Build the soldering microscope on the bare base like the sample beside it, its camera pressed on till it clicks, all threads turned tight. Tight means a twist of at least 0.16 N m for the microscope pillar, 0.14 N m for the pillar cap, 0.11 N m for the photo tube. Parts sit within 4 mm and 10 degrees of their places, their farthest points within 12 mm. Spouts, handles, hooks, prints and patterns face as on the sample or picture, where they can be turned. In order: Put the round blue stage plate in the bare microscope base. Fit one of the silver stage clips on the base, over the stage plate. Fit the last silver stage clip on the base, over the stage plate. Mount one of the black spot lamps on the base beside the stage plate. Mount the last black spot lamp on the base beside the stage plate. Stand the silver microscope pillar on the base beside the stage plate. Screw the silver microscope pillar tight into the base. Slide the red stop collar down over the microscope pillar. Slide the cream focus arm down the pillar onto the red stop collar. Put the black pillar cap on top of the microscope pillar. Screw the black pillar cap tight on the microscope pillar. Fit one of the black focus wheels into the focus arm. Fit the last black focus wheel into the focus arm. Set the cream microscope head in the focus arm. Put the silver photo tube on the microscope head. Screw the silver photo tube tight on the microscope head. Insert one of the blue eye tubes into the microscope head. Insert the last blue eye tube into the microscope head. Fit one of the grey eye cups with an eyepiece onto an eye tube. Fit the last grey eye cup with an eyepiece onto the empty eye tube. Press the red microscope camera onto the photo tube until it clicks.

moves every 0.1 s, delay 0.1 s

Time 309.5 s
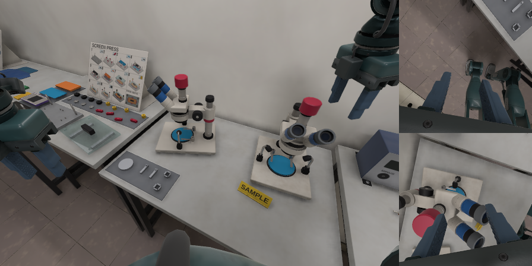C541 R587558334514599503508502400058e624522274 L427568300501600501600499508044e371519249

R520543468499500503500
R519545469499500504500
R519545470499500504500
R519546471499500504500
R519546472499500504500e502530459
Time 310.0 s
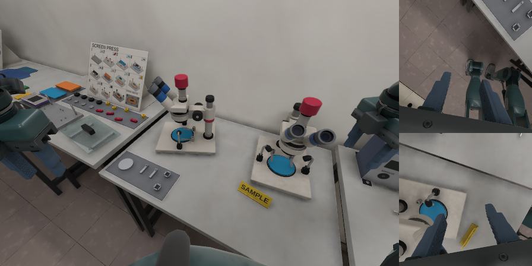C541 R598582315507600502508502400058e634543249 L427568300501600501600499508044e371519249

R518547473499500503500e499529460
R516545476499500503500
R512536481499500503500
R508524487
R504512494
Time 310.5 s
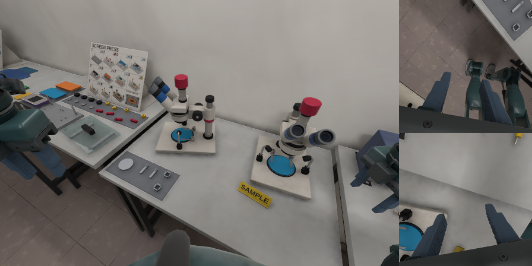C541 R606603304502600501508501400058e633553233 L427568300501600501600499508044e371519249

hold
hold
hold
hold
hold
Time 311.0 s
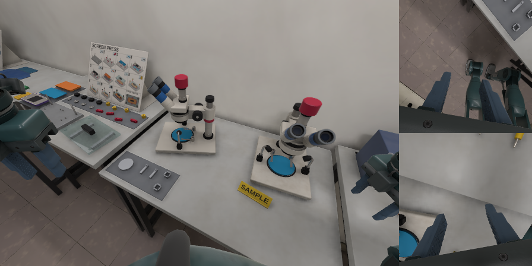C541 R607606302501600501508501400058e632554231 L427568300501600501600499508044e371519249

hold
hold
hold
hold
hold
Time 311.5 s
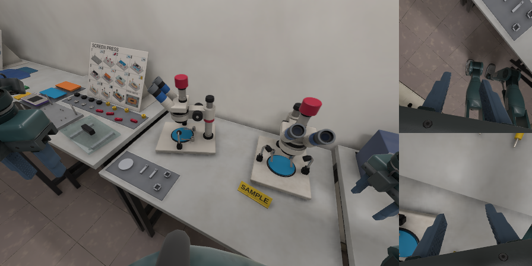C541 R607606302501600501508501400058e633554231 L427568300501600501600499508044e371519249

done
